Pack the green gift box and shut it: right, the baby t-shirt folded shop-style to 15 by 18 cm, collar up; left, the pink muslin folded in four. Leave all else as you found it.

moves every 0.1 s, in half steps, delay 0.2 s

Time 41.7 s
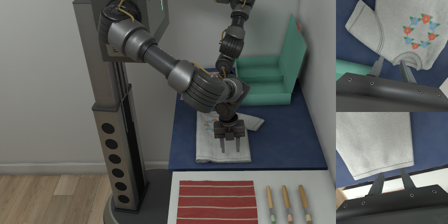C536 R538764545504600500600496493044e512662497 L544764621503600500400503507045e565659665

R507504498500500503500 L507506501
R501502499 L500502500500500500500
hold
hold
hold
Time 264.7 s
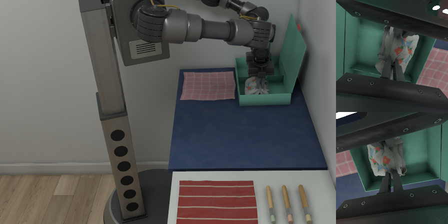C536 R584760646504599514600497494008e564663585 L585759666503599486400503505008e536664704

R521512495500502494500 L521512495
R515514495 L517514497
R511514497 L514516497
R510516498 L510518498500500500500
R508516500 L507518498
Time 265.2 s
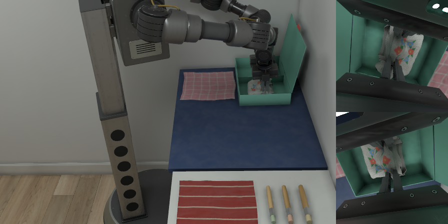C536 R588763646507599513600493493008e564664586 L590762665505599486400506505008e536665698

R507518498500498503500 L504524501502500504500
R504518498502498507500 L504522498500500506500e489524415
R504518498502500507500 L504520498500500506500e483528421
R503516497500500506500 L506512497500500506500e483528443
R500514500500500506500 L504508498502502504500e488520466
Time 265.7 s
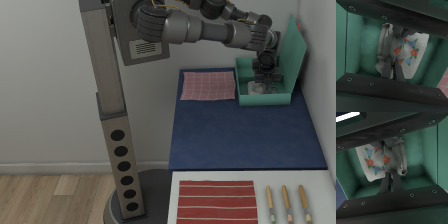C536 R591768645504599514600497494008e562668589 L591768665502599486400503505008e534671681

R499508501499500504500 L503504500e496506493
L499504501500500503500
R500502500 L499502501
hold
hold
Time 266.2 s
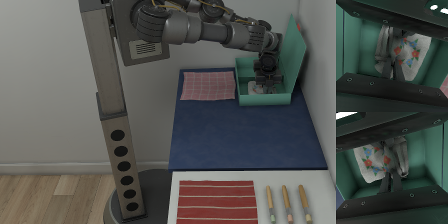C536 R591769645501599514600500494008e561669592 L592769664499599486400500506008e532674677

hold
hold
hold
L500502500
R500502500
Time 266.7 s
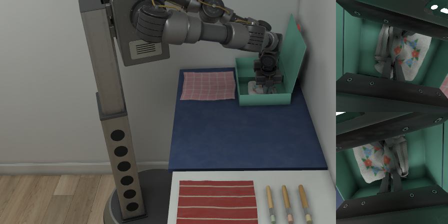C536 R591770645501599514600500494008e561669592 L592769664499599486400500506008e532674677

L499502499
L500502500
hold
L500502500
hold
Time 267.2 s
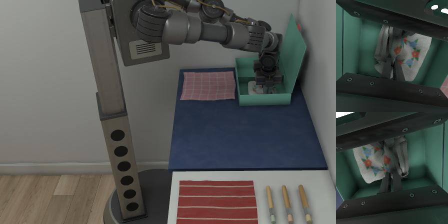C536 R591770645501599514600500494008e561669592 L592770664499599486400500506008e532674677

R500502500500500500505 L500502500500500500510
L500502500500500500505
R500500500
hold
R500498500 L500498500
hold
